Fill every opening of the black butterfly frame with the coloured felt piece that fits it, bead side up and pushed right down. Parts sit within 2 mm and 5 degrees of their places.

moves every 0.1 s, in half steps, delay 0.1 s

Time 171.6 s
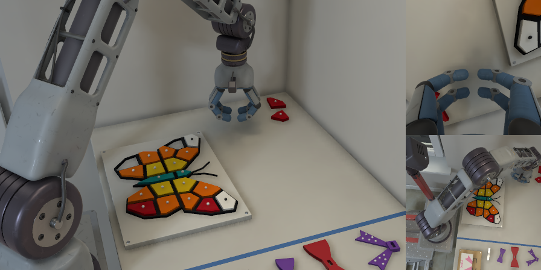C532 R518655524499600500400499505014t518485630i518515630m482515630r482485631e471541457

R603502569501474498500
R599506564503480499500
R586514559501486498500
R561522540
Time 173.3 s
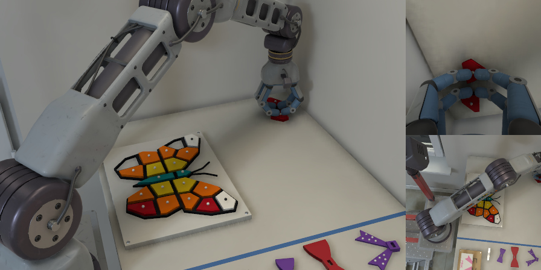C532 R545663542500600501401500487002t518491630i518509631m482509631r482491631e490570472

Rt500500499i500497498m500498498r500502498
Rt500502498i500495497m500497497r500504497
hold
Rt500505498i500495497m500495497r500505497
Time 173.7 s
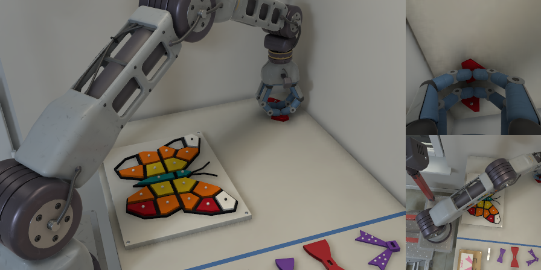C532 R545663542500600501401500487000t518490630i518507631m482507630r482494630e490570472

R500492500i500494497
R500476500
R484458491
R454448476
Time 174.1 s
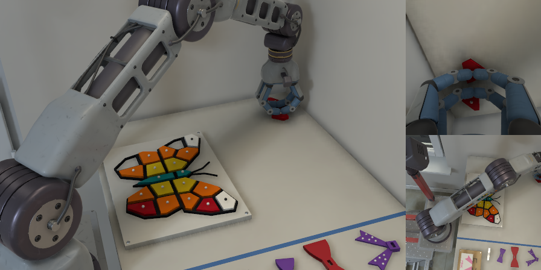C532 R545662542500600501401500487000t518491631i518507631m482506630r482494630e489569471

R421456461500502500500
R400476450
R389494443497502501500
R386498442497502501500
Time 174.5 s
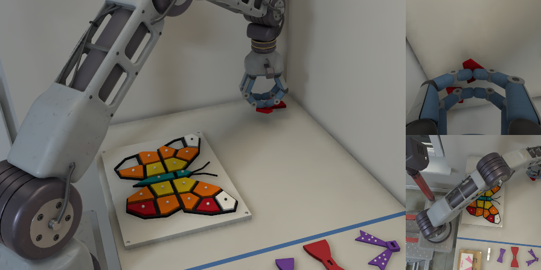C532 R532654535500600501401500488000t518492631i518507631m482506629r482494630e480553465

R386500442499504502500
R386500442
R386500442500502500500
R386498442498502499500
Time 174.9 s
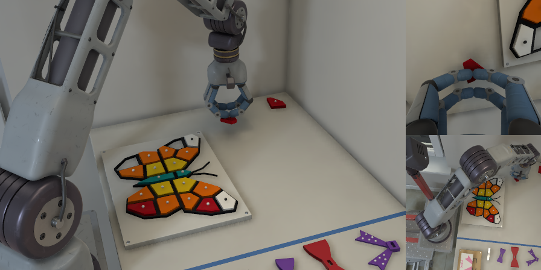C532 R506654522500600501401500490000t518492631i518507631m482506629r482494630e464536454

R389502443
R399508447499502502500
R420514459
R448518473499502502500
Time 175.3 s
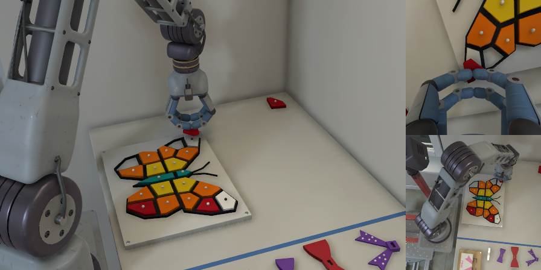C532 R487654512501600500400501491000t518492631i518507631m482506629r482494630e455530448

R475518487
R491510496
hold
hold
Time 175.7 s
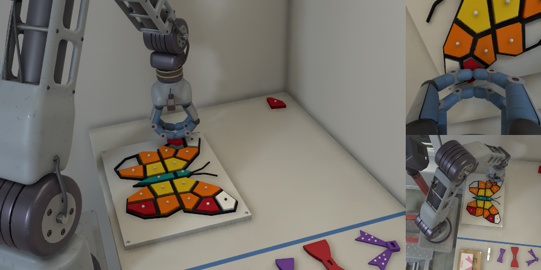C532 R479657509500600500400500492000t518492631i518507631m482506629r482494630e452528447

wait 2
R500504500
R500508500
R500512500
R500514500
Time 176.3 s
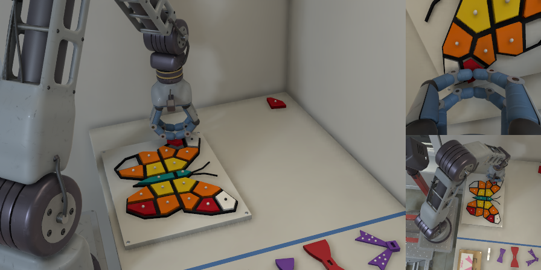C532 R479658509500600500400500492000t518492631i518507631m482506629r482494630e453529447

R500516500
R500514500
hold
hold
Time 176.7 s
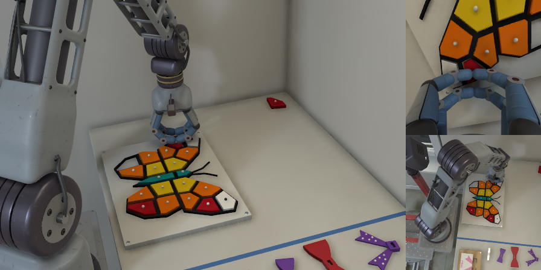C532 R479661509500600500400500492000t518492630i518507631m482506629r482494630e453530449

R501502498t500502499i500495497m500496498r500504498
R501498498t500501499i500498499m500499499r500501499
Rt500499500i500501500m500501500r500499500
hold
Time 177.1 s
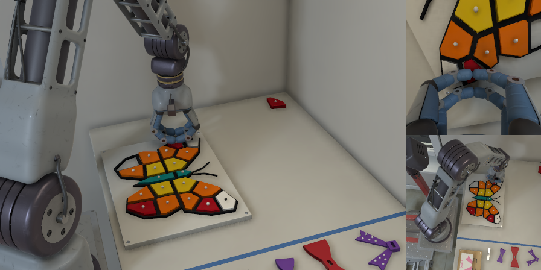C532 R479661509500600500400500492000t518491630i518507631m482507630r482494630e453530449

Rt500499500m500501500r500499500
Rt500497500i500504500m500503500r500497500
Rt500494500i500507500m500506500r500493500
Rm500507500
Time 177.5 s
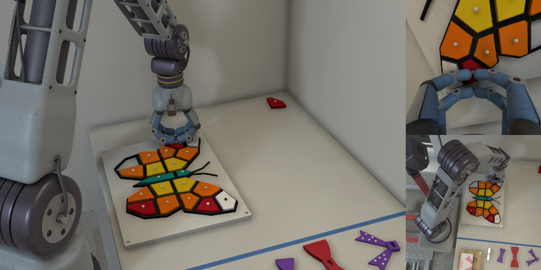C532 R479660508500600500400500492004t518489630i518509631m482509630r482491630e453530449

Rm500505501
R501498503i500502500
R508488508
R520478515500504500500
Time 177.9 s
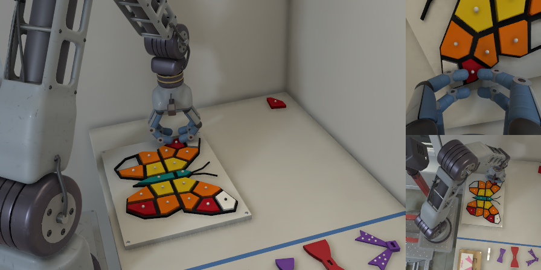C532 R480660509500600500400500492014t518485630i518514631m482514630r482486630e453530449

R548478536502518501500
R577484555504534500500
R595494567505554498500
R598496566507570499500
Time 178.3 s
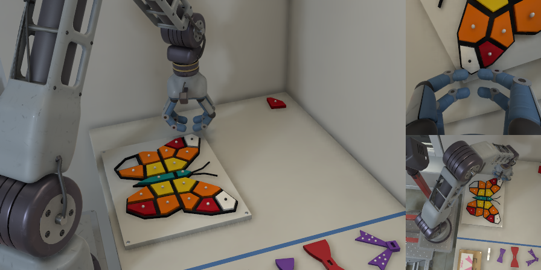C532 R491656517500600502400500507014t518485630i518515631m482515631r482486630e457532451

R598500566508578497500
R599498563509580495500
R598500562507580494500
R596500561507580494500
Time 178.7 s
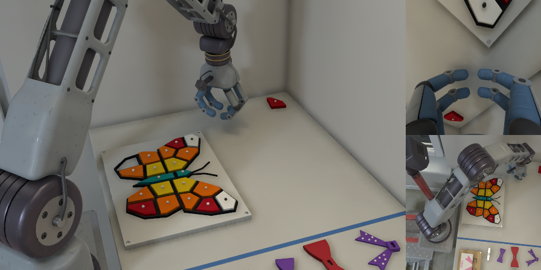C532 R510656530504600506418500557014t518485630i518515631m482515631r482486630e466540458

R594500560506580492500
R593498558506580492500
R591500557504580491500
R590500559504578491500
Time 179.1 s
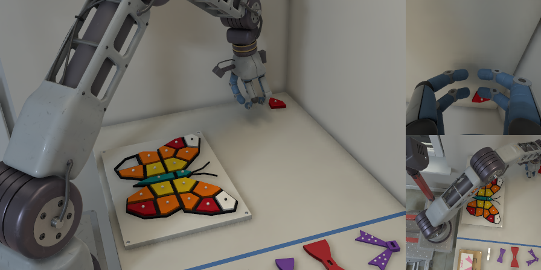C532 R530655542511599505461500592014t518485630i518515631m482515631r482486630e475551466

R588504560501566492500
R582508557501550494500
R561516541502528496500
R535518526
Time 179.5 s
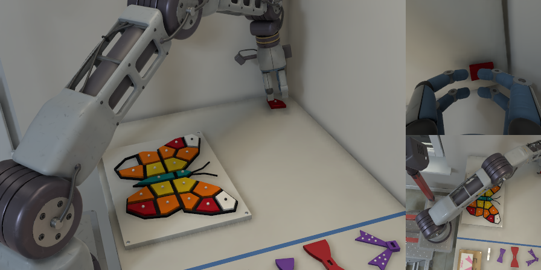C532 R547657553517599499502501600014t518485630i518515631m482515631r482486630e484570476

R514510513501502498500
hold
hold
hold
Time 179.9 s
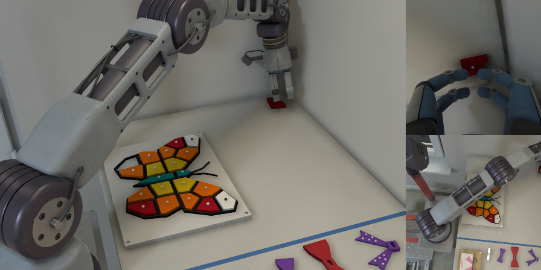C532 R550659555517599499504501600014t518485630i518515631m482515631r482486630e487578479

hold
R500508500t500503500i500498500m500498500r500501500
R499516502t500506500i500495500m500495500r500504500
R499520502
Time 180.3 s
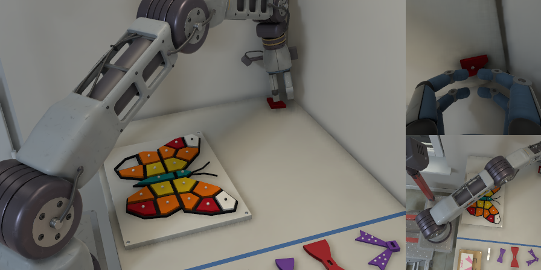C532 R550660555517598499504500600012t518486630i518514631m482514631r482486630e487578479

R500516500t500504500i500495500m500495500r500504500
Rt500503500i500495500m500495500r500504500
R500504500t500503500i500495500m500495500r500504500
Rt500503500i500495500m500495500r500504500
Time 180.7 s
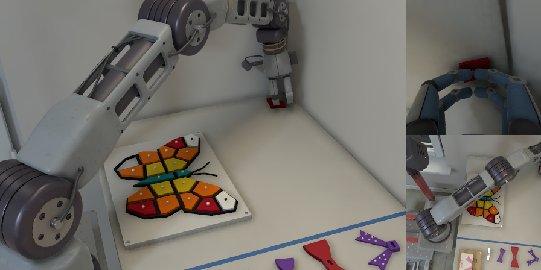C532 R550662555517598499504500600001t518492631i518508631m482508631r482491630e487579480

Rt500499500i500500499m500497500r500504501
Rt500502498i500496497m500497498r500502499
Rt500504497i500493496m500495496r500505497
Rr500504496
R500490500m500494497r500505497
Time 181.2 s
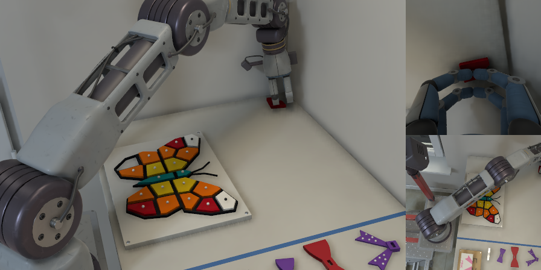C532 R549662555517598499504500600000t518491631i518508631m482505631r482493630e487580480

R500474500m500495497
R483458488502496501500i500493496
R453450467502486501500
R423454445500470500500
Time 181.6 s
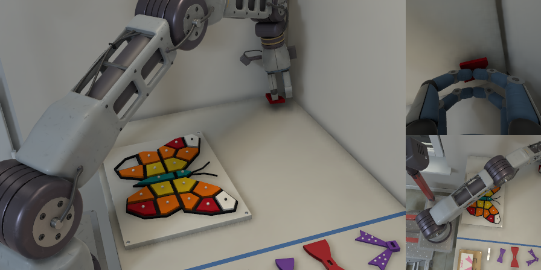C532 R547657554517599500502500600000t518491631i518507631m482505630r482493630e486576479

R404476435500452500500
R395494431500440500500
R389500428500432500500
R388500427497430501500
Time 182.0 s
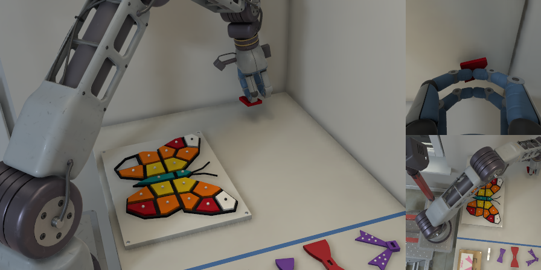C532 R528652541517598507469499595000t518491631i518507631m482505630r482493630e475552467

R388502426497428501500
R388502427499430502500
R388500426499430502500
R390500426499432502500
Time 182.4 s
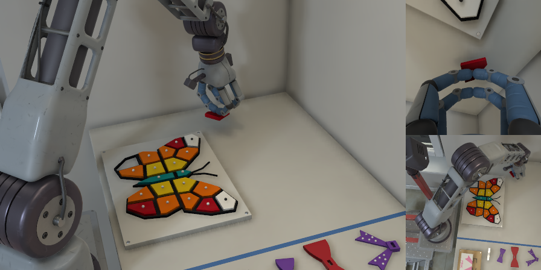C532 R506652527512598514427500569000t518492631i518507631m482505630r482493630e463536454

R389500428497432501500
R390500426498432499500
R390500426500432500500
R393500425499434502500
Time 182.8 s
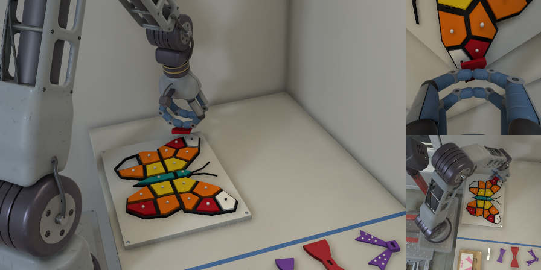C532 R483652512506598517404501528000t518492631i518507631m482505630r482493630e452526442

R393500425499436502500
R396502427499444502500
R404506430497458501500
R422514444497474501500
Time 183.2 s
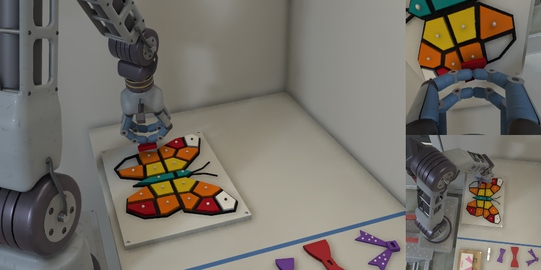C532 R462653498498598518401500487000t518492631i518507631m482505630r482493630e443520430

R449520463
R476520481
R491512492
hold
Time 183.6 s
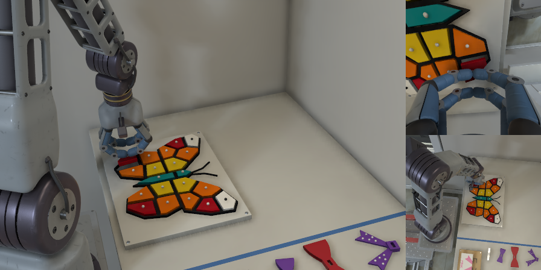C532 R453656491497598517402500479000t518492631i518507631m482505630r482493630e439519426

hold
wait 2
R502502501
R501506503
R501512503
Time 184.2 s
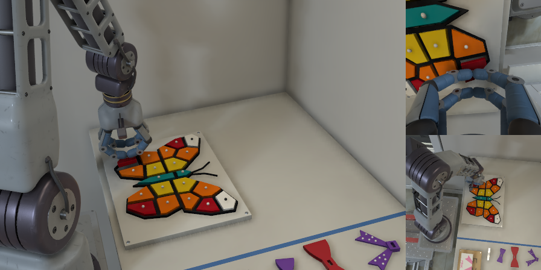C532 R453657491496598517402500479000t518492631i518507631m482505630r482493630e439519426

R500514500
R501514498
R500512500
R500510500
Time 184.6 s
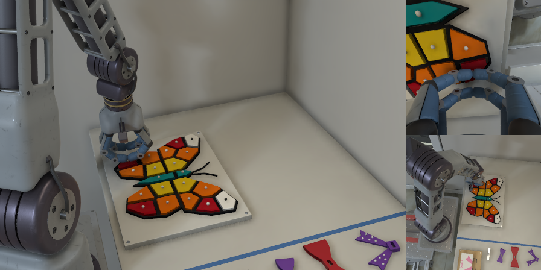C532 R453659491496598517402500479000t518492631i518507631m482505630r482493630e440519429

hold
hold
hold
R498500499t500502499i500497499m500497499r500502499
R498498499t500500501i500499500m500499500r500501500
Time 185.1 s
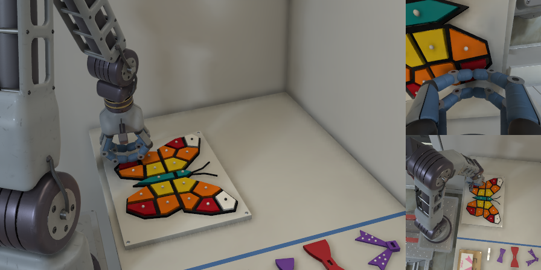C532 R453660491496599517402500479000t518492630i518507631m482505630r482493630e440520430

R500498500t500499500i500501500m500501500r500499500
R500498500
Rt500498499i500502499m500501499r500499499
Rt500496500i500505500m500505500r500497500
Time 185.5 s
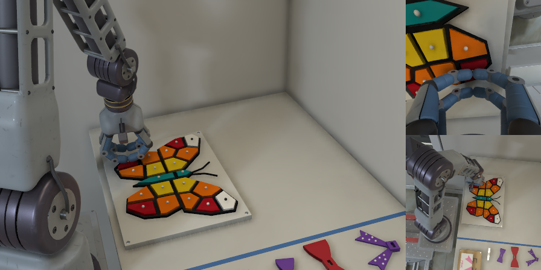C532 R453660491496599517402500479000t518491631i518507631m482506631r482492630e440520429

Rt500494500i500507500m500508500r500494500
hold
Ri500504500m500505500r500496500
Rt500501500i500501500m500501500r500499500
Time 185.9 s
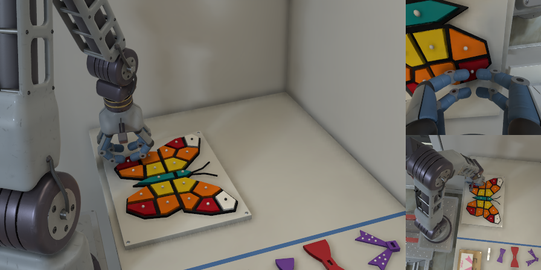C532 R452659491496598517402500479012t518486630i518513631m482513631r482487630e440520429

R500492500t500498500i500503500m500503500r500497500
R501480498t500495500i500506500m500506500r500494500
R503460497t500491500i500509500m500509500r500490500
R506440496498500499500t500489502i500511500m500511500r500489500
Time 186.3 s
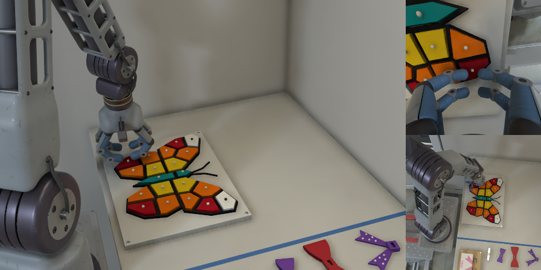C532 R452658491496598517402500479017t518483630i518517631m482516631r482484630e440519428

R508424491494498498500t500489501i500512500m500512500r500488500
R513418486490496498500t500489503i500512503m500512503r500488503
R518420479488496497500t500489507i500512508m500512508r500488508
R522424475486496498500t500489511i500510511m500510511r500488512
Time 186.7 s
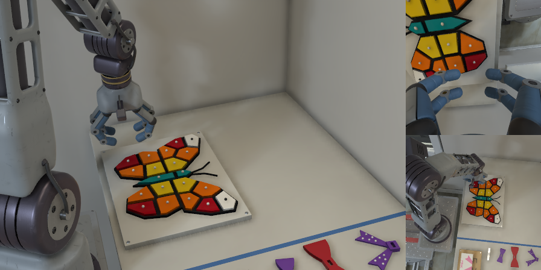C532 R454644489497599514402500478044t518470632i518530631m482530631r482470631e436516415

R527428468484496497500t500491512i500507511m500507511r500492512
R533432464485496495500t500491507i500510508m500510508r500490508
R535436459485496495500t500490504i500512505m500512505r500489505
R539442456485496495500t500489501i500513502m500513502r500488502
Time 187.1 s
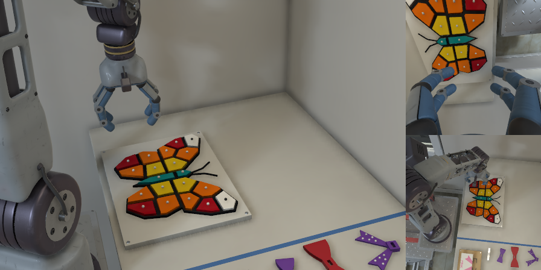C532 R459629482499600504403500475070t518457645i518543644m482542644r482457645e433515405

R543450451485496495500t500489501i500512501m500512501r500488501
R545456447485496495500t500488500i500512500m500512500r500489500
R548464444485496495500t500488500i500511500m500512500r500489500
R551470442485496495500t500489500i500511500m500512500r500489500
